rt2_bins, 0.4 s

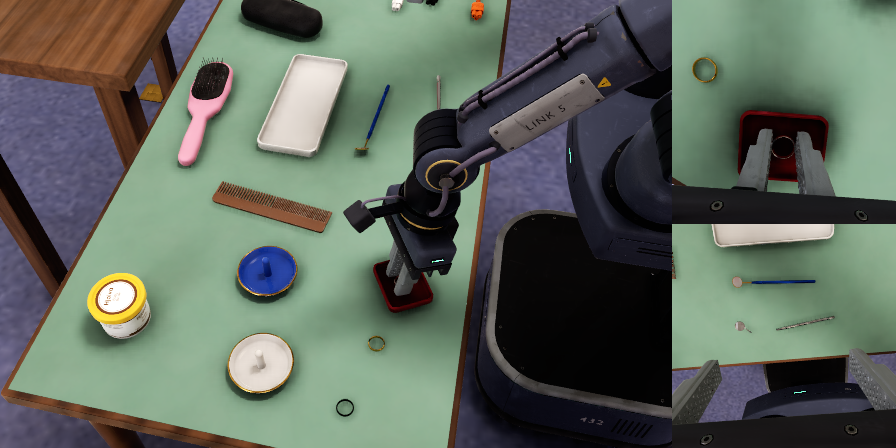R 438 84 268, 0 0 -100, 0 -100 0, 110. L 402 400 21, 16 9 -98, 50 -87 0, 20. Camera 351 905 775, 16 -60 -79, -97 -22 -2

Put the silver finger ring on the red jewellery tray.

0 128 128 128 128 128 128 0 128 128 126 128 128 128 175
